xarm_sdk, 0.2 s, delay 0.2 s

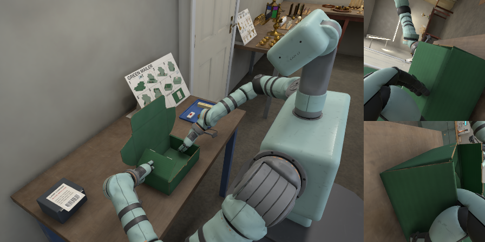R 485 -113 24, 52 8 -85, -5 100 6, 6, tips 11 24 105, 17 43 103, 4 42 104. L 480 148 94, 35 -38 -86, 12 92 -36, 58, tips 12 0 105, 17 -64 105, 3 -77 105. Base. Camera 21 599 804, 44 -68 -58, -84 -55 0
right.set_servo_cartesian([484.6, -113.1, 24.4, 175.9, 31.4, -179.5])
right.set_gripper_position(66)
right.move_thumb(10.9, 23.7, 104.6)
right.move_index(17.0, 42.6, 103.1)
right.move_middle(3.7, 42.5, 104.2)
left.set_servo_cartesian([480.4, 148.4, 94.3, -157.2, 21.9, -178.7])
left.set_gripper_position(610)
left.move_thumb(12.3, -0.4, 104.7)
left.move_index(17.1, -64.3, 105.3)
left.move_middle(3.5, -77.4, 105.2)
base.move(0.0, 0.0, 0.0)

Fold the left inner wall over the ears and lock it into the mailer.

right.set_servo_cartesian([485.7, -113.8, 16.1, 175.4, 32.8, -179.4])
right.set_gripper_position(0)
right.move_thumb(13.1, 34.9, 102.0)
right.move_index(16.9, 41.8, 102.8)
right.move_middle(3.2, 41.2, 104.0)
left.set_servo_cartesian([477.6, 101.6, 78.0, -160.1, 21.8, -179.0])
left.set_gripper_position(742)
left.move_thumb(12.4, -1.1, 104.8)
left.move_index(18.7, -90.2, 103.1)
left.move_middle(3.6, -78.6, 105.3)
base.move(-0.1, -0.1, 0.0)
